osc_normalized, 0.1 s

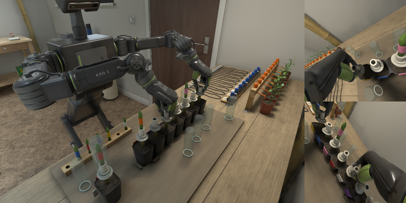R 560 5 153, 1 0 -100, 87 50 1, 4, tips 14 33 124, 16 60 125, 7 45 63, -10 43 56, -22 41 51. L 561 270 152, 1 0 -100, -96 -26 0, 5, tips 16 -33 124, 16 -60 125, 7 -45 63, -10 -43 56, -22 -42 52. Base. Camera 880 -413 520, -59 63 -51, 74 67 -3

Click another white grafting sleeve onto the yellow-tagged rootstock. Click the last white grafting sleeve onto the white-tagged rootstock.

[0.001, 0.002, -0.014, 0.000, 0.000, 0.000, 1.00, 0.000, 0.000, 0.000, 0.000, 0.000, 0.000, 0.000, 0.000, 0.000, 0.000, 0.000, 0.000, 0.000, 0.000, 0.000, 0.004, 0.002, -0.020, 0.000, 0.000, 0.000, 1.00, 0.000, 0.000, 0.000, 0.000, 0.000, 0.000, 0.000, 0.000, 0.000, 0.000, 0.000, 0.000, 0.000, 0.000, 0.000, 0.000, 0.000, 0.000]
